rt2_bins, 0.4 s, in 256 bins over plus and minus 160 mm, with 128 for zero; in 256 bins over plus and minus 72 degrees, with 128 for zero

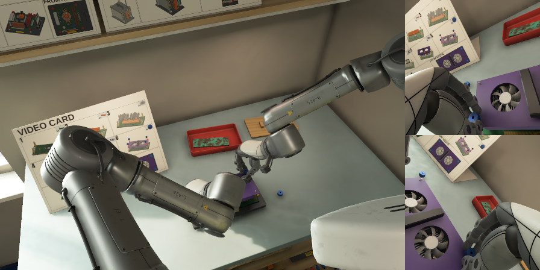R 603 -87 904, -1 0 -100, 88 48 -1, 7, tips 17 39 133, 26 62 135, 6 63 135, -11 44 67. L 525 94 903, 0 0 -100, -88 -48 0, 9, tips 17 -40 132, 25 -64 134, 7 -65 134, -11 -44 67. Base. Camera 33 223 1734, 67 -19 -72, -31 -95 -3

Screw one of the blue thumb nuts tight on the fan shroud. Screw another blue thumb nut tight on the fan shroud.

0 129 130 128 128 128 40 255 128 127 128 128 128 128 128 128 128 128 129 125 128 130 128 127 128 40 255 128 122 125 128 132 127 128 131 127 128 127 125 128 128 128
